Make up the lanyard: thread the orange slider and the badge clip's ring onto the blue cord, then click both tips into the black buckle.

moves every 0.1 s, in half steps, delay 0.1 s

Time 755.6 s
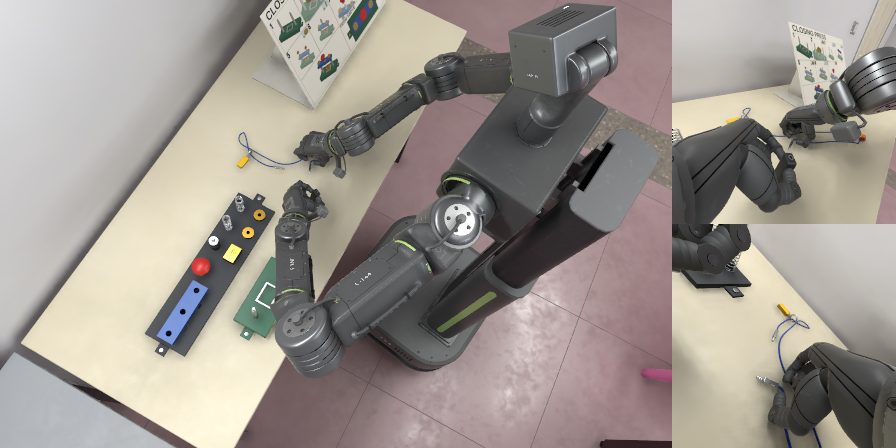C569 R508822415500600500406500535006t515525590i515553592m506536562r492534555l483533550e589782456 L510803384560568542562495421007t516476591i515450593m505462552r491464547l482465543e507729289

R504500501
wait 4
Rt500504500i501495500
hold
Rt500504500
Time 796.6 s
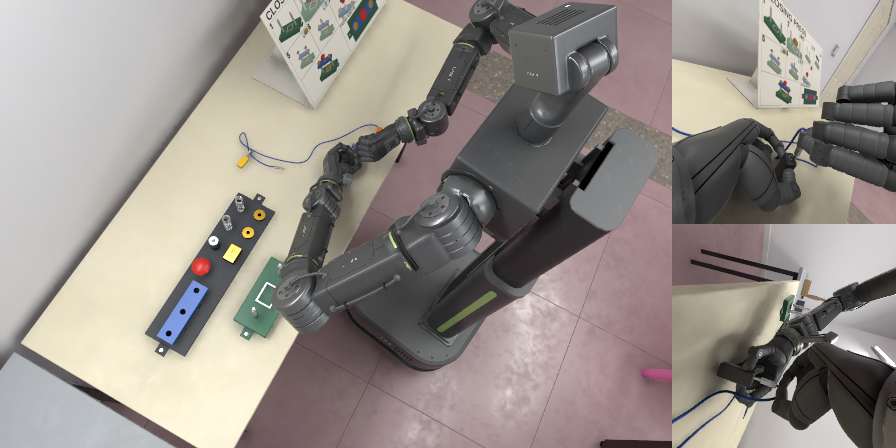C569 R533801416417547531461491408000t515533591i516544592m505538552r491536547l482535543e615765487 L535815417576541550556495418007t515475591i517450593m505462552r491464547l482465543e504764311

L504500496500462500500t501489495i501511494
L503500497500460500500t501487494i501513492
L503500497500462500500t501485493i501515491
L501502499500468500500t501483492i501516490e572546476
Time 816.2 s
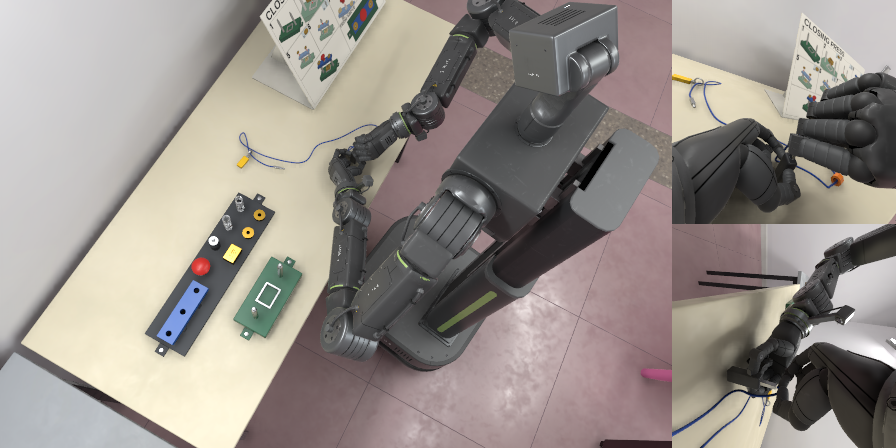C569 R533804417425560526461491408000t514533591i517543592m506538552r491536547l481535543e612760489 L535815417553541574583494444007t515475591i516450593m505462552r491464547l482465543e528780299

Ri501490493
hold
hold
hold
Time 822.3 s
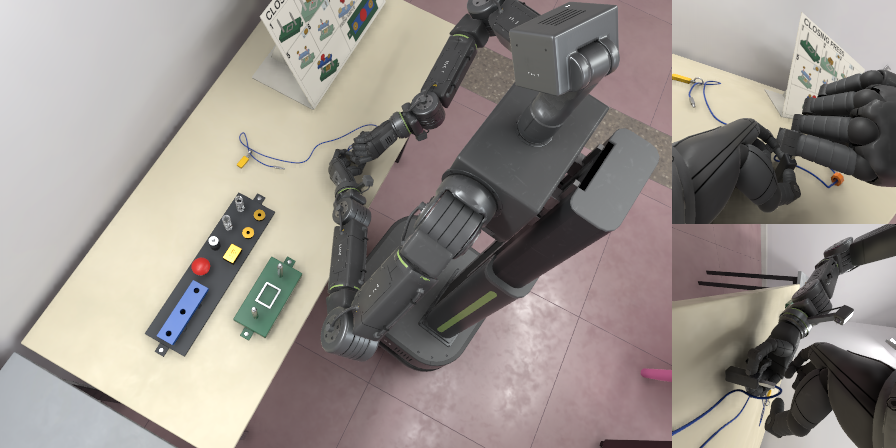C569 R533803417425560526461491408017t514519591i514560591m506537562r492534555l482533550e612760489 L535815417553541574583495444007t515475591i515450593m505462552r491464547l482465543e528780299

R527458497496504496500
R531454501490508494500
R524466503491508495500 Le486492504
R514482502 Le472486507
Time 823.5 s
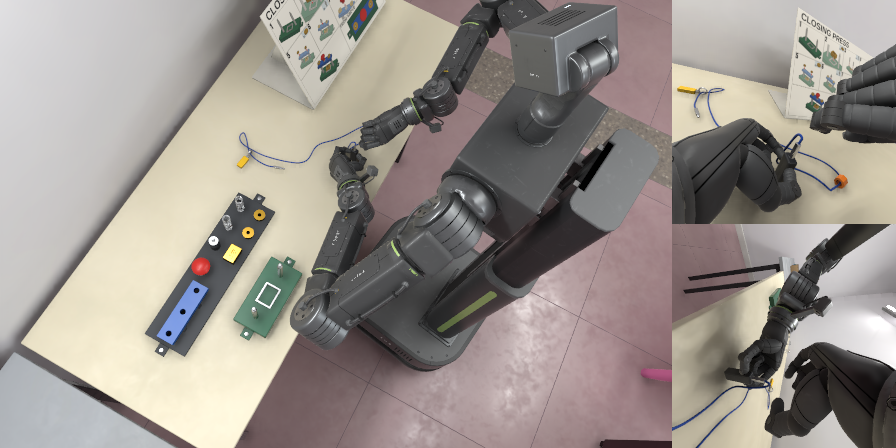C569 R539796422437573526445481419017t514519591i514560591m506537562r492534555l482533550e617756492 L534812417547554570585492448007t516475591i515450593m505462552r491464547l482465543e513771305

R501496544468530479500 L493494502442490523500
R501496544468530479500 L492494503442490523500
R501496541469528481500 L493494505445490523500e469496595
R501498535475524483500 L498494506453492520500e470490594
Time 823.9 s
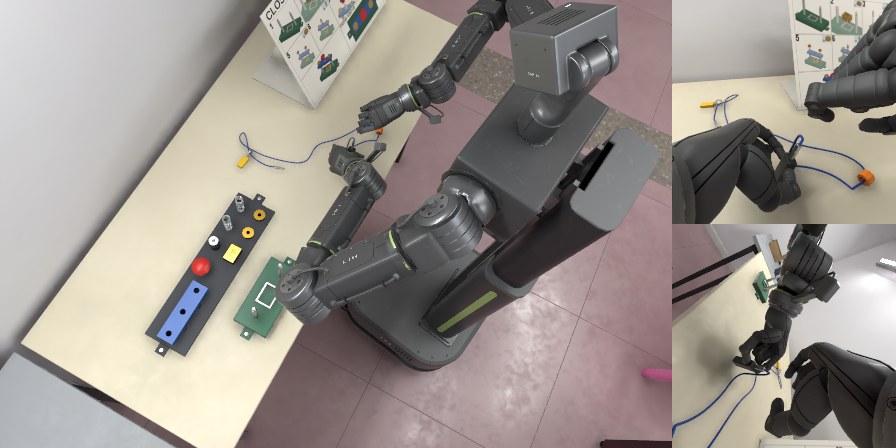C569 R539796429451585521429475434017t514519591i514560591m506537562r492534555l482533550e622753494 L531812417534580550590488458007t515475591i515450593m505462552r491464547l482465543e505768316

R502498528479520487500 L502496507463494515500e446438615
R500498524482518490500 L505498507468494512500e428376647
R501498525481518488500 L496502504465492515500e433318687
R500498533476522484500 L484506499454490521500e469302706
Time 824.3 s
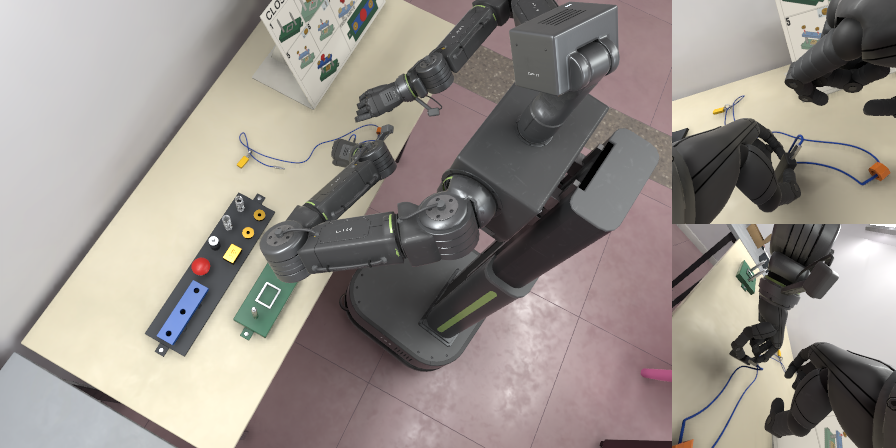C569 R539796435462591514418474449017t514519591i514560591m506537562r492534555l482533550e626750495 L532813418525592530593487465007t515475591i515450593m505462552r491464547l482465543e493752343

R502498540472526480500 L477508498448486526500e513320702
R501496544469530481500 L477510501443486527500e546358683
R501498544468530479500e514486502 L482512505443486527500e572398660
R501498541468530479500e515472508 L488514508442486526500e585430640
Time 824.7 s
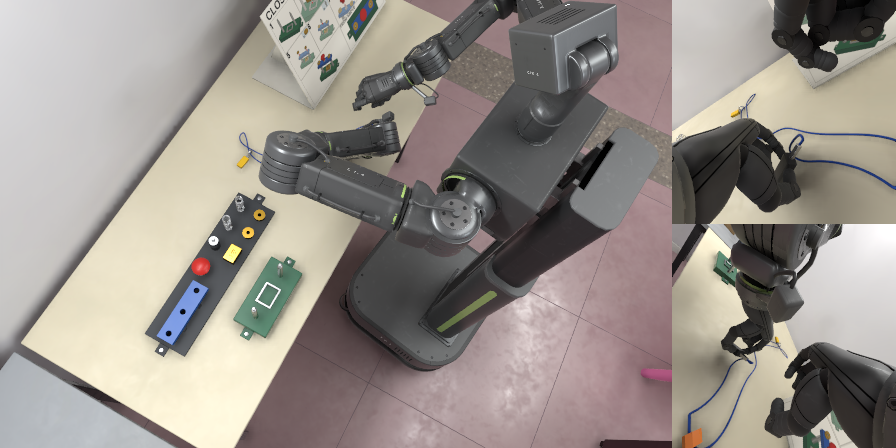C569 R539796441473596504410476465017t514519591i514560591m506537562r492534555l482533550e628748496 L528815417511599505596491474007t515475591i515450593m505462552r491464547l482465543e495730368

R501498544468530479500e513474506 L492516509445486523500e588456624
R501496544468530479500 L495518509449488521500e590474607
R500498545469530478500 L498522509458490517500e575496581
R501498544469530478500 L500524506475494510500e548512548
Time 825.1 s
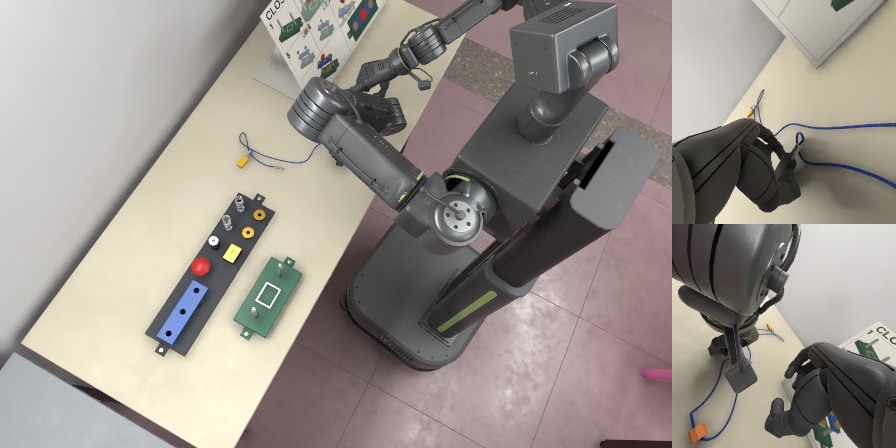C569 R540795449486598487402484488017t514519591i514560591m506537562r492534555l482533550e632742497 L525818418497596471599499484007t515475591i515450593m505462552r491464547l482465543e512720393

R500500543470530479500 L501522501e527514524
R499498540469530481500 Lt501483491i503516490e510508509
R501498535472526483500 Lt501488495i502512494
R500498527481518488500 Lt501489495
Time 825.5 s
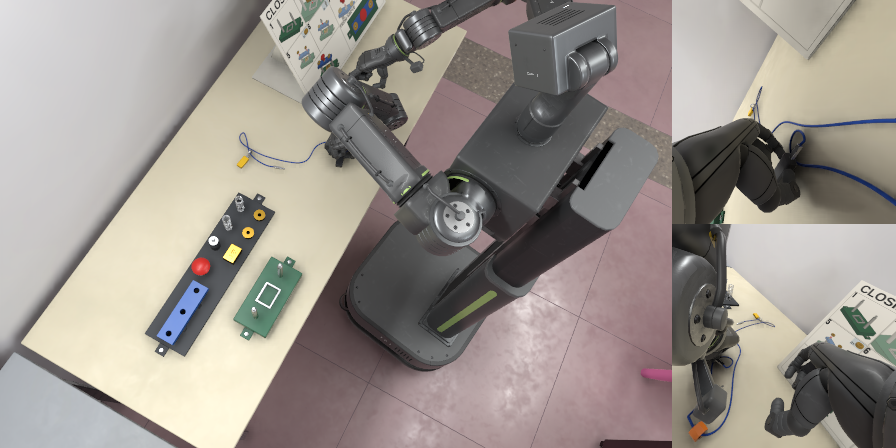C569 R540795456494595470400496507017t514519591i514560591m506537562r492534555l482533550e634740497 L525821418495594466599500486007t515475591i516450593m505462552r491464547l482465543e515722396

R501500517488510492500 Lt501490495i501511494
R500500506 Lt501489495i500511493
Li501511494
Li502510494
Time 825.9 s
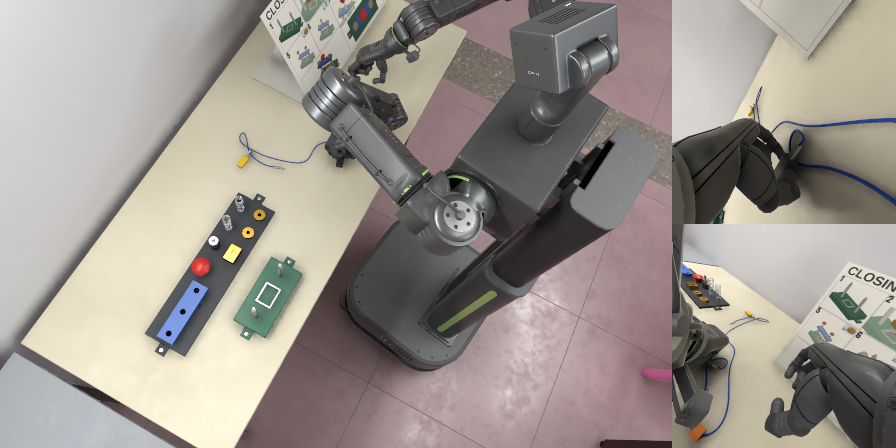C569 R540796458496594465401500512017t514519591i514560591m506537562r492534555l482533550e634740498 L525821418495594466599500486007t514476591i515450593m505462552r491464547l482465543e515722396

hold
Lt502487494i502512493
Lt501489495i502510494
hold
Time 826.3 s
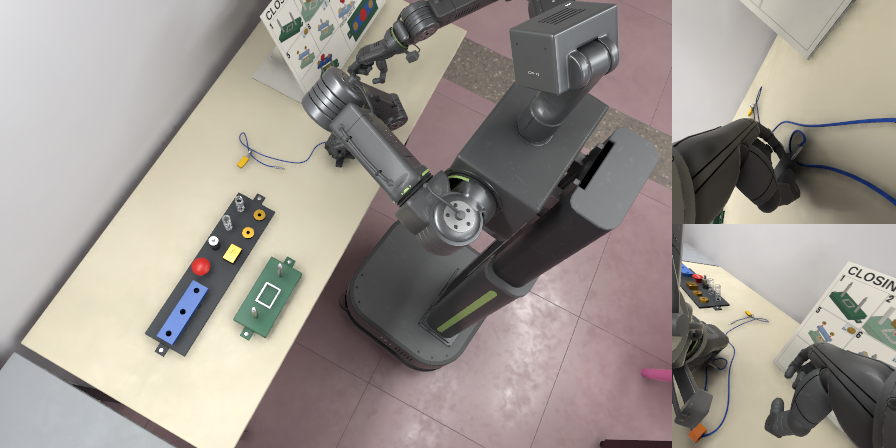C569 R540796458496594466401500512017t514519591i514560591m506537562r492534555l482533550e634740498 L525821418495594466599500486007t514475591i517450593m505462552r491464547l482465543e515722396

Lt502488495i500512493
R500498494 Lt502490496i502511495
hold
hold
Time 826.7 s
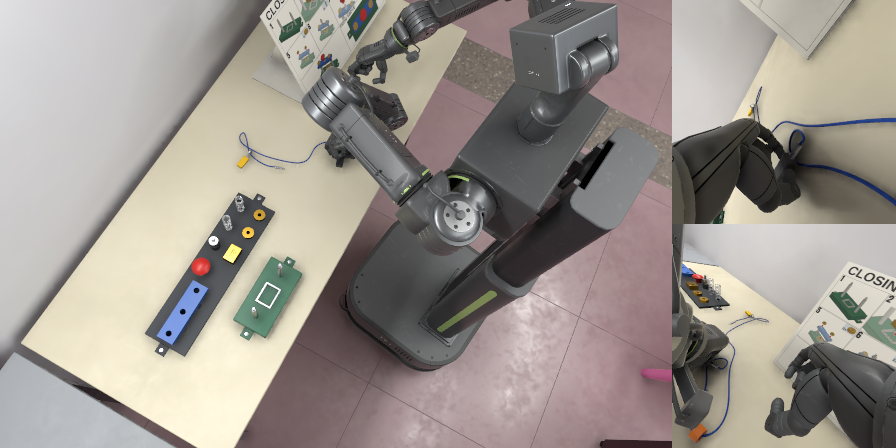C569 R540796458496594466401500512017t514519591i514560591m506537562r492534555l482533550e634740498 L525821418495594466599500486007t515475591i516450593m505462552r491464547l482465543e515722396

R500500497 Lt501488495i500512493
Lt502486494i501514492
Li502513492
Lt501489495i502510494
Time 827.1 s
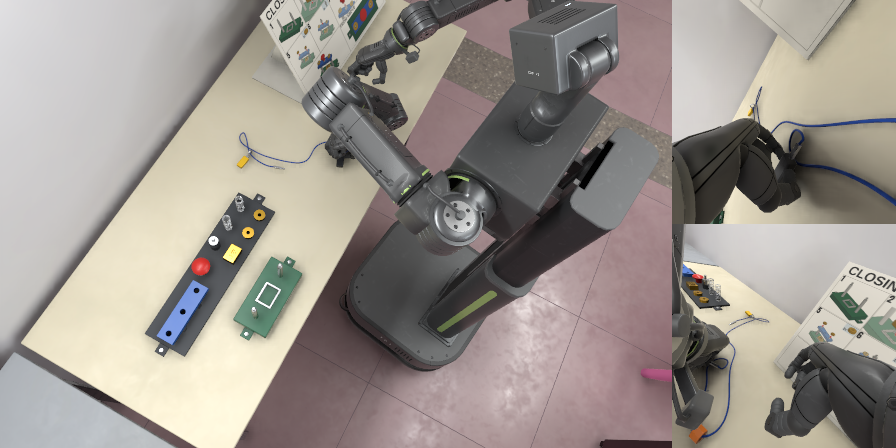C569 R540796458496594466401500512017t514519591i514560591m506537562r492534555l482533550e634740498 L525821418495594466599500486007t515476591i515450593m505462552r491464547l482465543e515722396

Lt501491496i502508496
Lt500497499i500503499
L500500497t500501500i500499500
hold
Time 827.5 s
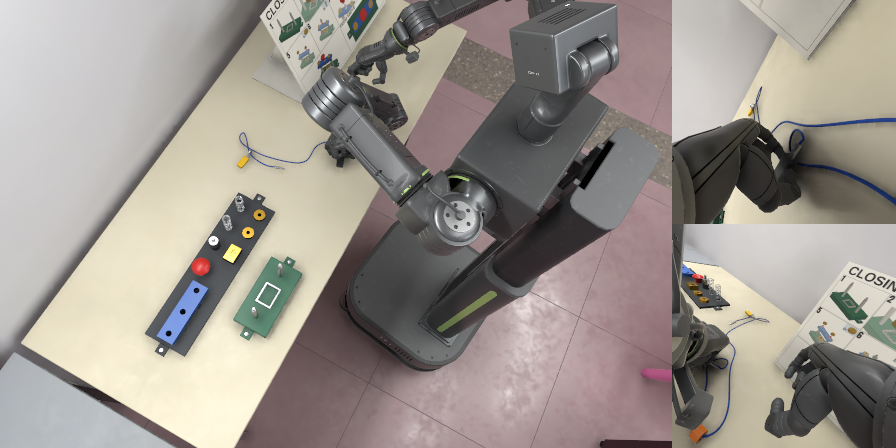C569 R540796458496594466401500512017t514519591i514560591m506537562r492534555l482533550e634740497 L525821418495594466599500486008t515476591i515449593m505462552r491464547l482465543e515722396

Lt500502500i500498500
Lt500503500i500498500
Lt499505500i499494499m500500501r500500501l500500501
Lt499505500i499493499m500501505r500501503l500501503
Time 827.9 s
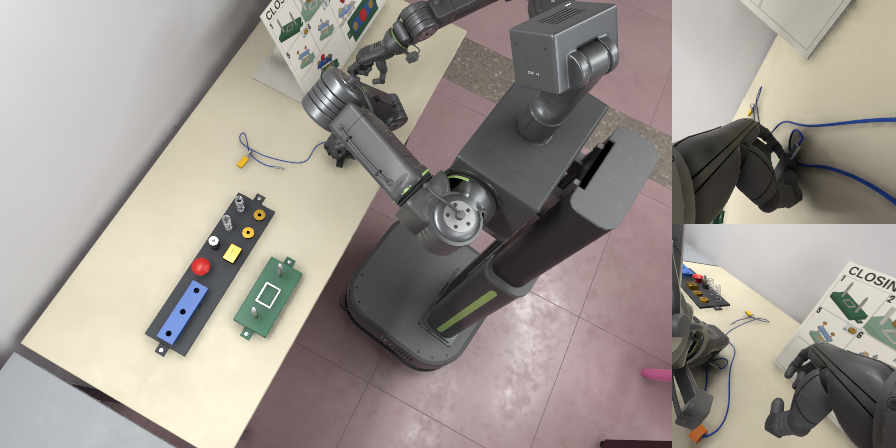C569 R540796458496594466401500512017t514519591i514560591m506537562r492534555l482533550e634740497 L525821418496594466599500486012t515479591i515447593m505462552r491464547l482465543e515722396

Lt499501499i499495499m500502506
Lm500500505r500502505l501501504
Lm500500505r500500503l500500503
Lt500499500m500500504r500500503
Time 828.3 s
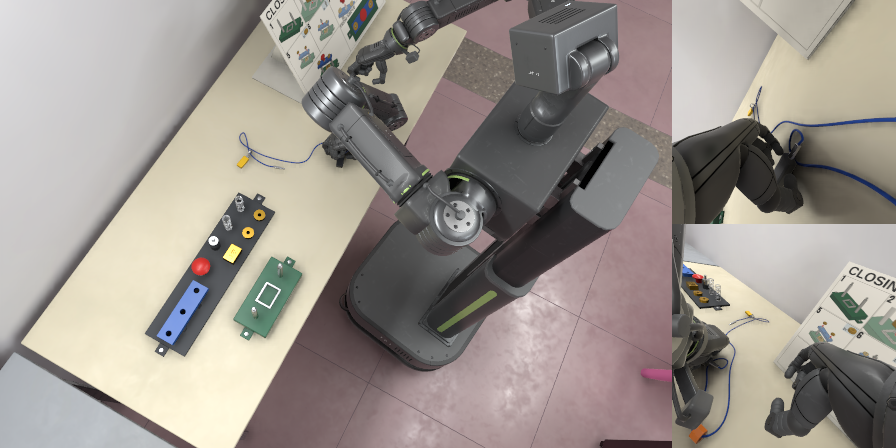C569 R540796458496594466401500512017t514519591i514560591m506537562r492534555l482533550e634740498 L525821418496594466599500486017t514481590i514441592m505463559r491466552l482466547e515722396

L500498497t500499500m500501503l500500501
L497486500503500503500r500500502l501500501
L489470503504502504500m500500501
L469456507510514506500e482464478
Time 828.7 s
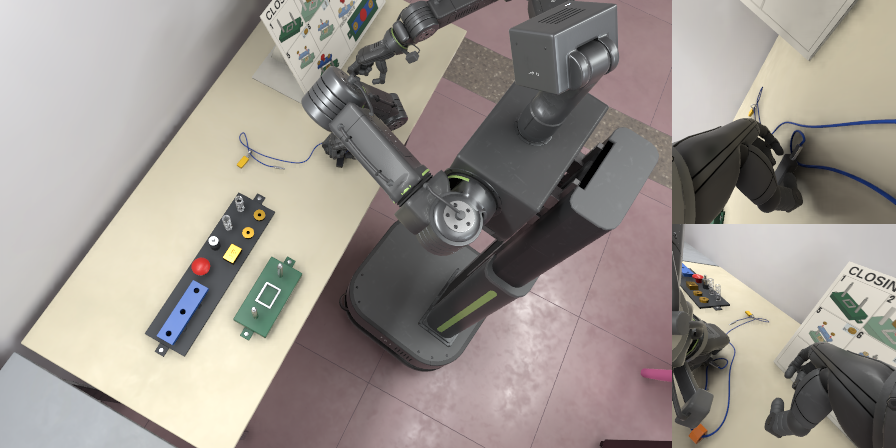C569 R540796458496594466401500512017t514519591i514560591m506537562r492534555l482533550e634740498 L525819418494594467599501485015t514480590i514441592m505463562r491465554l482466549e515720396

L445450510513530506500r500500501l500500501e461460457
L427458507515548508500e450464442
L415470505515560508500r500501501l500501501e444468431
L412480502515566508500e437480414
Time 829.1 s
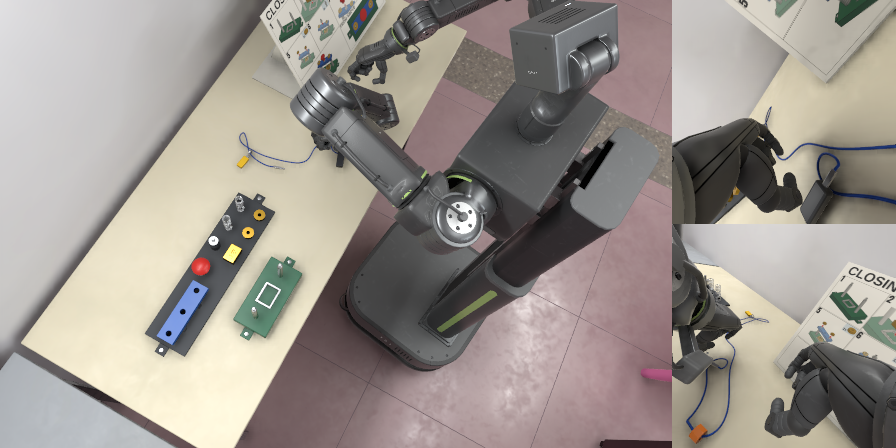C569 R540796458496594466401500512017t514519591i514560591m506537562r492534555l482533550e634740497 L513812420484596477593507463015t514480590i514441592m505463562r491466555l482467550e508714387

L414484501516568506500e432492399
R498502487506502500500 L415484496514568505500e428500377
R491504474513502498500 L419484492513570501500e431508358
R481514446525500496500 L425488484507570495500e440510348
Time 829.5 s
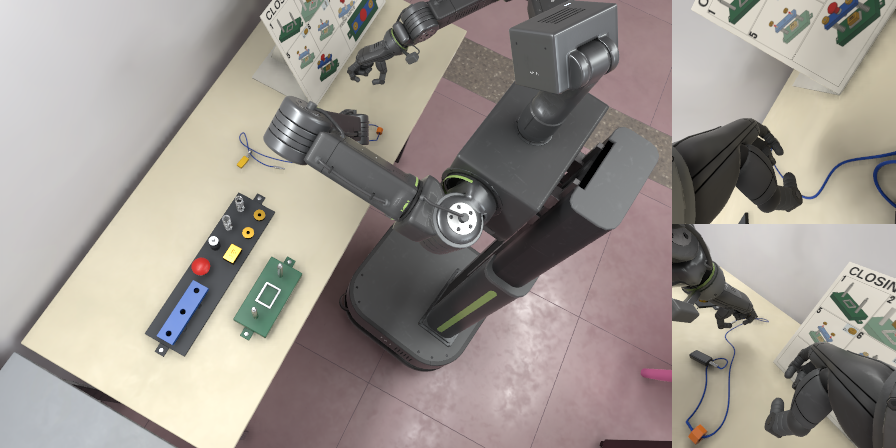C569 R540796457496594467401500512017t514519591i514560591m506537562r492534555l482533550e634740497 L500810421476597491574512434015t514480590i514441592m505463562r491466555l482467550e499712374

R471522421538500494500 L429490480504570490500e456510351
R463528400549500493500 L438492474501570487500e471506361
R458530388553502494500 L446492471498568485500e485498388
R458528390552502496500e331532443 L454492470495562482500e494492422
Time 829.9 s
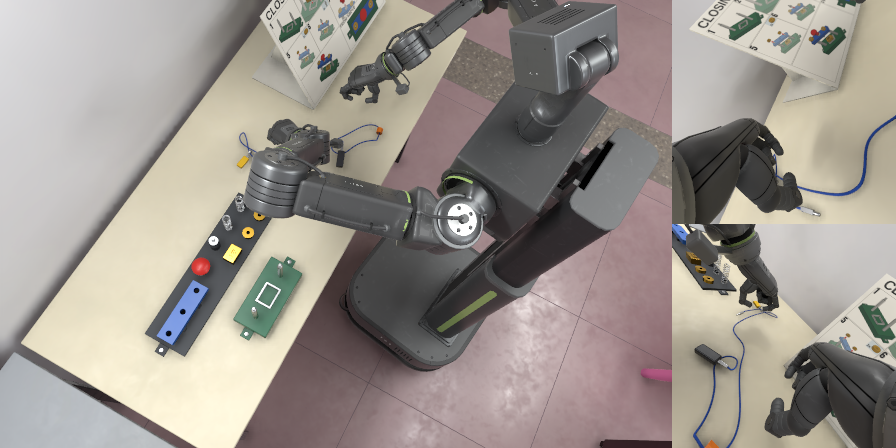C569 R534801443501600493401501513017t514519591i514560591m506537562r492534555l482533550e613747494 L488808418482598502537509408015t514480590i514441592m505463562r491466555l482467550e490713345

R464526399547502496500e332504433 L462494471492556482500e497492449
R468524404544502496500e318444418 L469494475493548483500e499496465
R468528404545502495500e295380379 L478492486498536487500e500498482
R470530414545502495500e303356343
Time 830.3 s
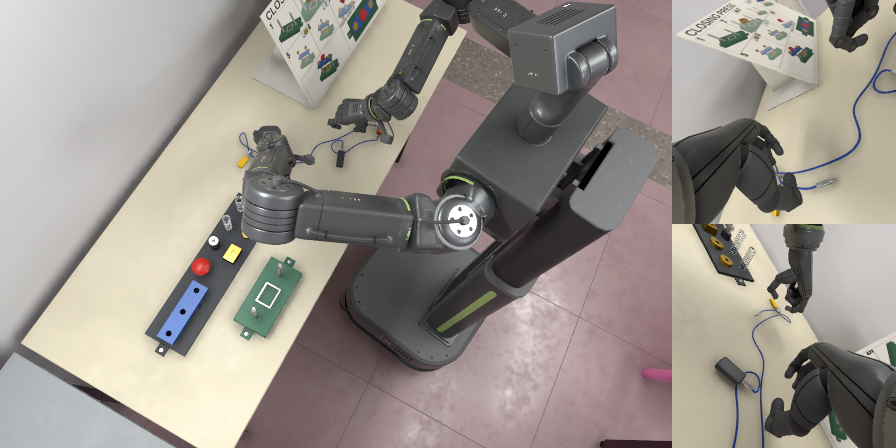C569 R528806426503598519401501514017t514519591i514560591m506537562r492534555l482533550e581741480 L482808413493600501509502400015t514480590i514441592m505463562r491466555l482467550e490712337

R478520446535502497500e368388372
hold
R501500493
hold
